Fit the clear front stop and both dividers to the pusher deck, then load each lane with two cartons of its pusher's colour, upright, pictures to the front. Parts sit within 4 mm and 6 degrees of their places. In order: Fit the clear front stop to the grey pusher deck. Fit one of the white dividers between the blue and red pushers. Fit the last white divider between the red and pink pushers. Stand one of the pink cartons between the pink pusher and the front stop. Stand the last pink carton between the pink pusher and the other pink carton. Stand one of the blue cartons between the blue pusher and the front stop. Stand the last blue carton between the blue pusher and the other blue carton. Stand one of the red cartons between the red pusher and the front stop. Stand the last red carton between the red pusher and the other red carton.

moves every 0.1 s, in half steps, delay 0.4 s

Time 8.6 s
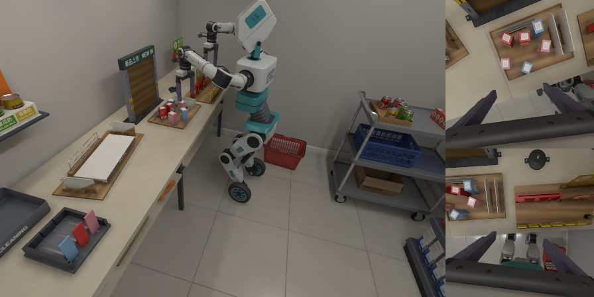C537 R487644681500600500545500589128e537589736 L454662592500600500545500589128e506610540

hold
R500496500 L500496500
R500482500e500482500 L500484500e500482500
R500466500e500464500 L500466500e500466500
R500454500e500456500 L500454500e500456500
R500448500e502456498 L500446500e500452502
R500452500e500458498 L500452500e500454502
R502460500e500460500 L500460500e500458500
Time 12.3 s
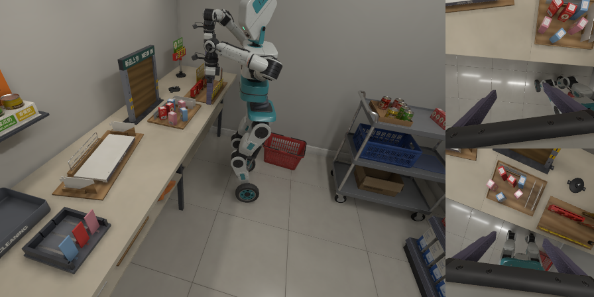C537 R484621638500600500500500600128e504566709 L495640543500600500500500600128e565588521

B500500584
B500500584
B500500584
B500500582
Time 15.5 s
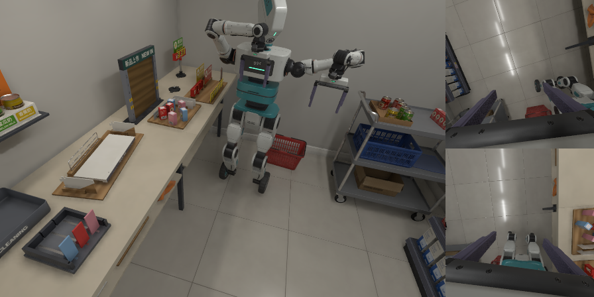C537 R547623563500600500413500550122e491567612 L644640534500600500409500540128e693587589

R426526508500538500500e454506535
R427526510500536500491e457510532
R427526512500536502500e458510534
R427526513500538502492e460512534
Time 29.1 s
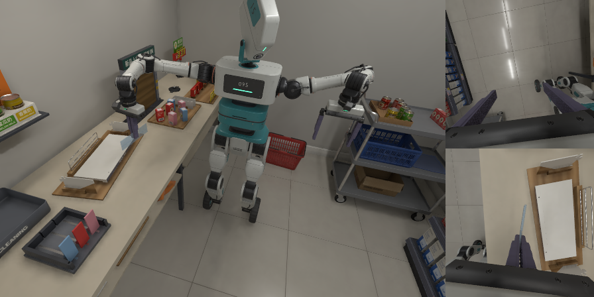C537 R405668480500600500408500539003e407604559 L625640453500600500404500529128e667587518

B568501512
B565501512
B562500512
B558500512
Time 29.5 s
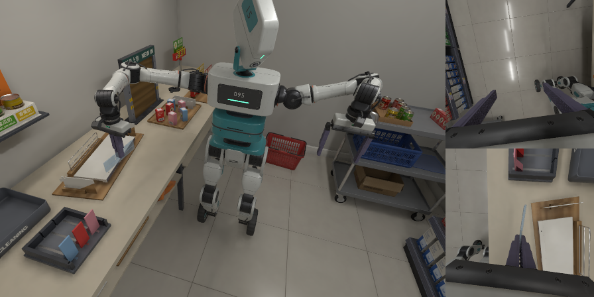C537 R400668444500600500406500535003e399604523 L621640427500600500403500524128e661587492

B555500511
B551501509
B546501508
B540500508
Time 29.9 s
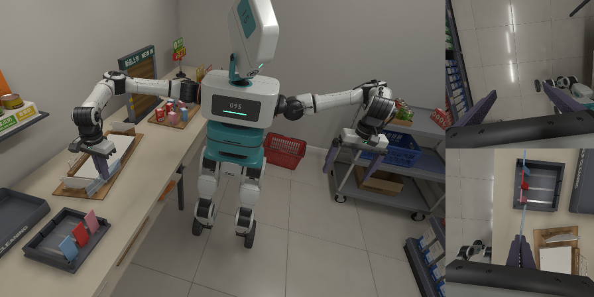C537 R397668411500600501405500531003e393604490 L618640402500600500402500521128e655587469

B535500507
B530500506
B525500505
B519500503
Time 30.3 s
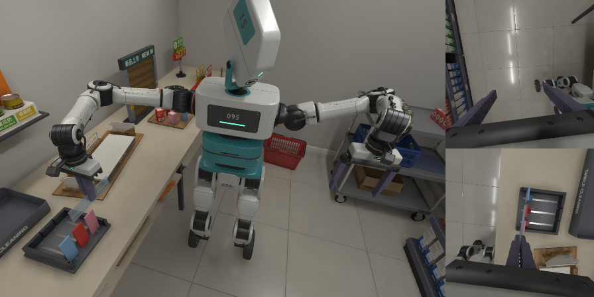C537 R395668386500600501404499529003e389604464 L617640384500600500402500518128e652587451

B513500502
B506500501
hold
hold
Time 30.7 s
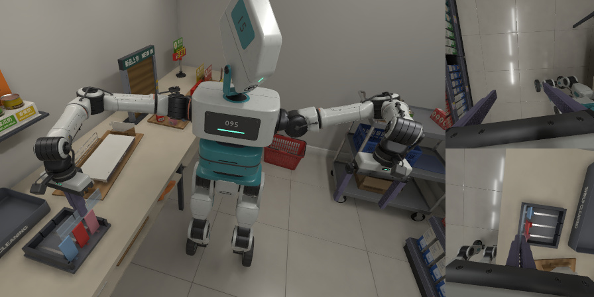C537 R395668372500600501404500527003e387604448 L617640373500600500401500516128e650587440

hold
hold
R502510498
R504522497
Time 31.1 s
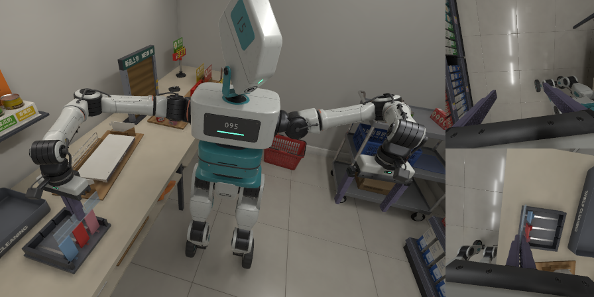C537 R395668370500600500404500527003e386604444 L616640371500600500401500516128e650587437

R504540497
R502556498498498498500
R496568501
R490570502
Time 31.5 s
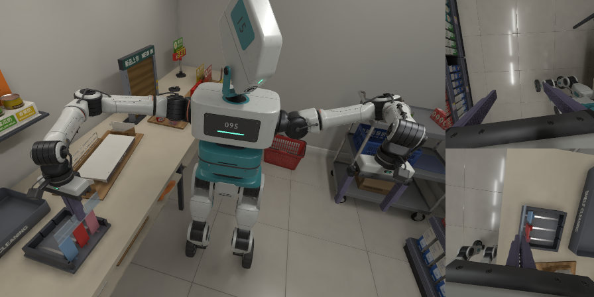C537 R395669369500600500404500527003e386604444 L617640371500600500401500516128e650587437

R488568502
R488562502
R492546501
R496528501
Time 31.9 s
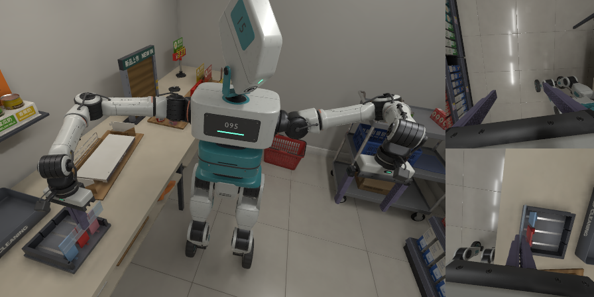C537 R395682369500600500403500526003e386607444 L616640371500600500401500516128e650587437

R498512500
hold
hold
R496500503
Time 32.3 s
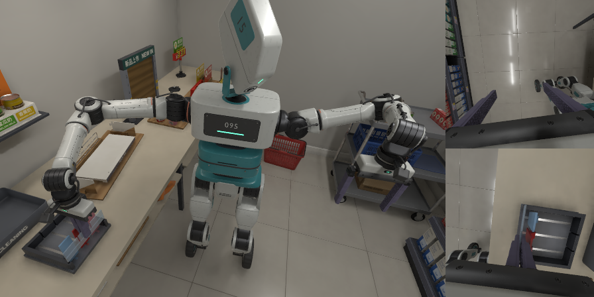C537 R393694369500600500403500526003e386611443 L616640371500600500401500516128e650587437

R494500503
R494504501498500500500
R496506501
R498510500
R498512500
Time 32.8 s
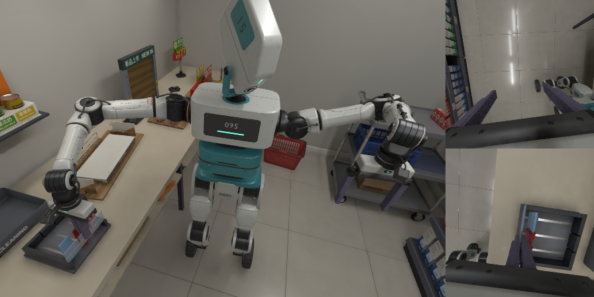C537 R392695370500600499403500526003e386612443 L616640371500600500401500516128e650587437

R500512500
R500510500
R500508500
hold
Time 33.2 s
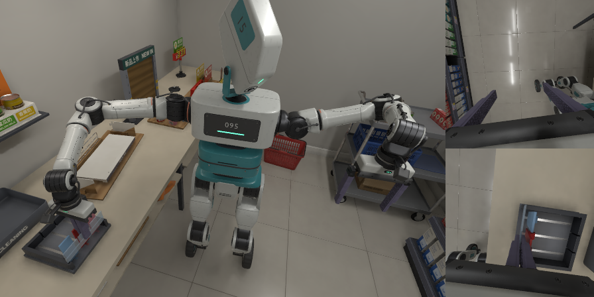C537 R392696370500600499403500526003e385612444 L617640371500600500401500516128e650587437

hold
hold
R498508500
R498514500
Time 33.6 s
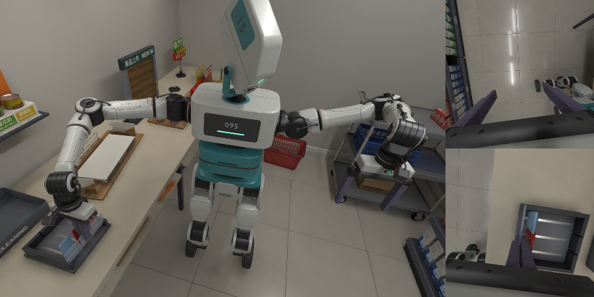C537 R392698370500600499403500526003e386613443 L617640371500600500401500516128e650587437

R498520500e502500491
R500524500
R500522500
R500518500
R498514500
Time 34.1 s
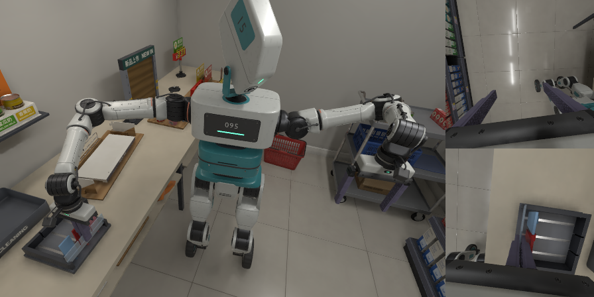C537 R392700370500600499403500526003e386613443 L617640371500600500401500516128e650587437

R498510500
R500506500
hold
hold
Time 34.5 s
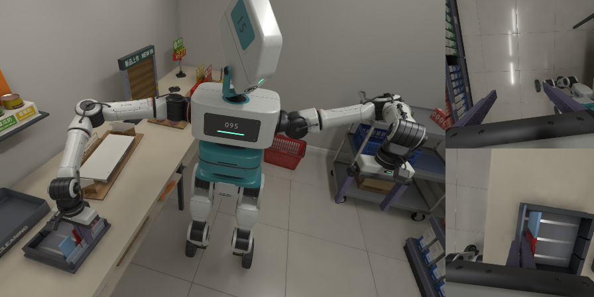C537 R392704370500600499403500526003e386614442 L617640371500600500401500516128e650587437

R498504500498500500510
hold
hold
hold
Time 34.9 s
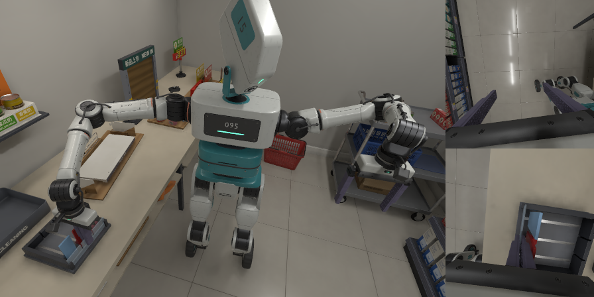C537 R392705370500600500403500526003e386614441 L617640371500600500401500516128e650587437

hold
R500488500
R500470500
R500440500
R500416500
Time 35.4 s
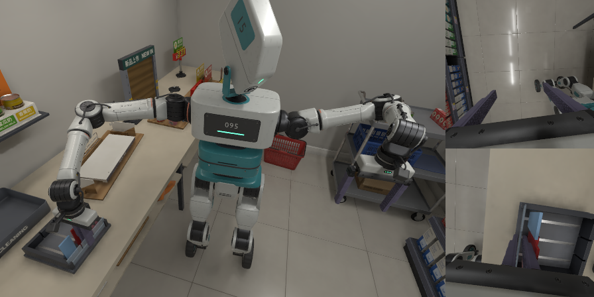C537 R392705370500600499403500526013e386614441 L617640371500600500401500516128e650587437

R498400500
R496400509502502500503
R483426542502512500503
R469460575502524500504
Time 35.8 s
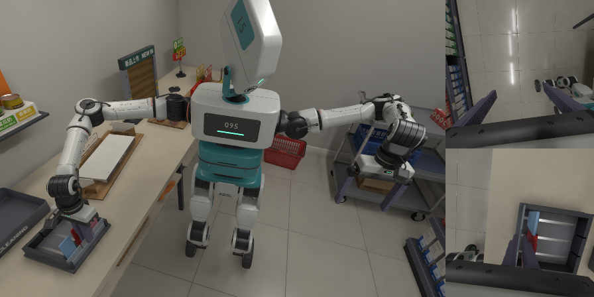C537 R392699370500600499403500526013e386613443 L616640371500600500401500516128e650587437

R461488597502530498500
R458498601502530498505
R458502603502530500500
R458502601502530500500
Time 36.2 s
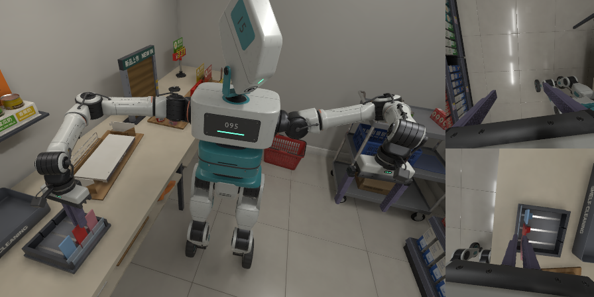C537 R390679374500600499405500530013e384609449 L617640371500600500401500516128e650587437

R458502601502532500500
R458504603502532500500e520544588
R458504603502530500500e523544581
R459502599502530500500e528538576
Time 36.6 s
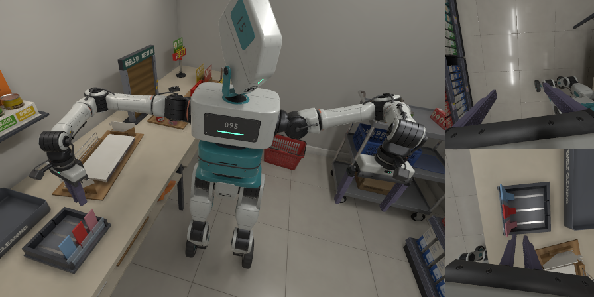C537 R381678395500600499414501550018e382614471 L616640371500600500401500516128e650587437

R461502597502528500500
R467502583502526500500e527508556
R475502562502518502500e520490543
R485500537502512502500e511482524
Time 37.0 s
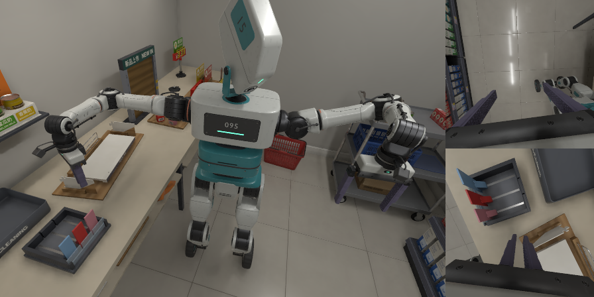C537 R371678421500600499430501571018e388625495 L616640371500600500401500516128e650587437

R491500516
hold
hold
hold
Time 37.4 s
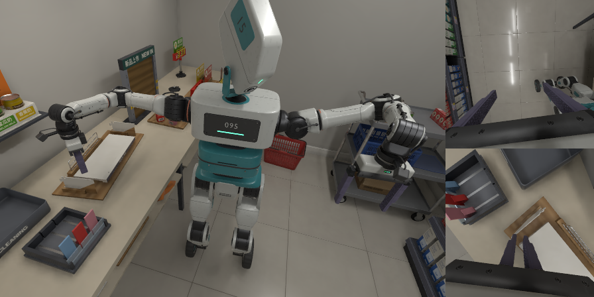C537 R365679436500600500442501582018e392626504 L616640371500600500401500516128e650587437

B499500499
B496500495
B489500485
R500500502 B481500474
R501500506 L498498502 B473501463
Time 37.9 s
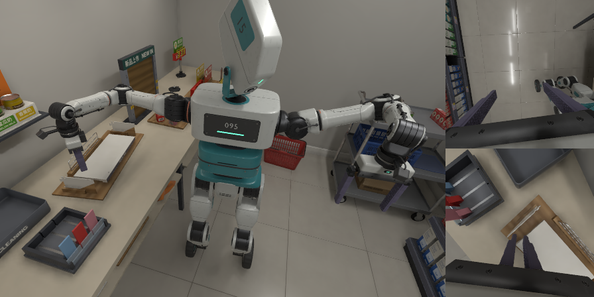C537 R364679438500600500444500583018e393624506 L616640371500600500401500516128e650587437

B466502454
B460502446
R500498502 L500500500 B455502438
B451503432
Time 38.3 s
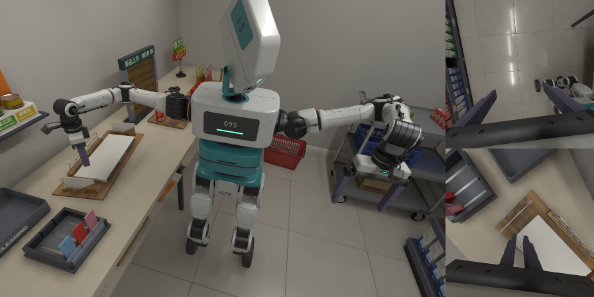C537 R363679449500600501448499585018e395624515 L613640371500600500402500520128e649587436

R498500502 B448504427
L500500500 B445504424
B444504422
R502500502 B443504421
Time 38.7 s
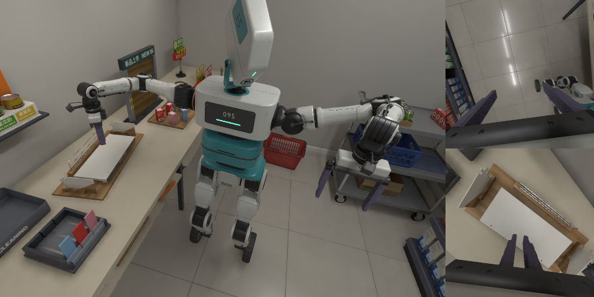C537 R366679491500600500462500593018e408624552 L600640374500600500407500536128e646587432

B444504422
B446504425
B449504430
B453503435
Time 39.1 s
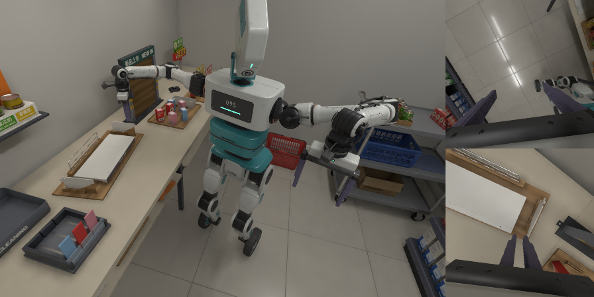C537 R382679549500600500484500599018e437624598 L582640382500600500417500556128e640586427

B459502442
R498500498 B465502450
R497500496 L500500498 B471501459
L502502498 B477501469
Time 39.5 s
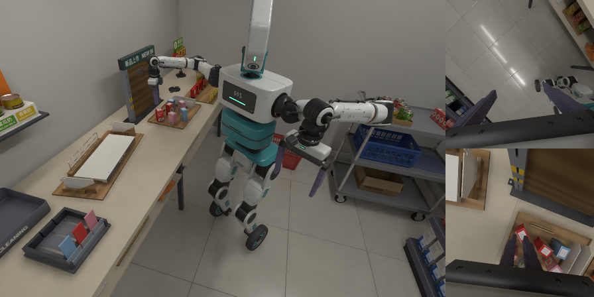C537 R411679602500600500507500600018e475624637 L567640393500600500432500574128e634586424

B485500480
R498500498 L500500498 B493500490
R495500497 L500500498
hold
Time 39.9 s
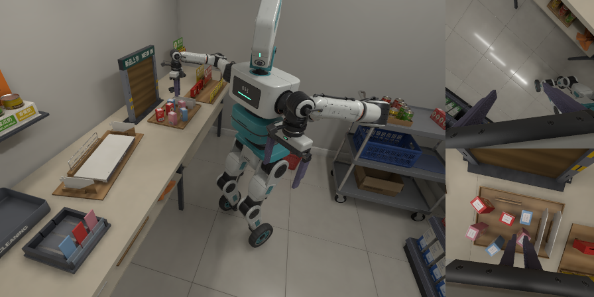C537 R436679633500600500523500597018e506624658 L559639402500600500445500583128e629586423

hold
hold
hold
hold
